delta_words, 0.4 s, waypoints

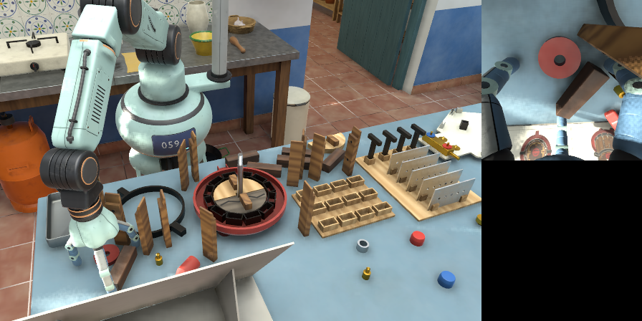R -279 665 533, 7 100 -1, 99 -7 -15, 128, tips 0 -72 147, 62 36 147, -62 36 147. Base. Camera 687, 0 59 81, 100 -1 0

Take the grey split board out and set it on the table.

R up 68 close 31t500514500i483490500m517490500 B500500500
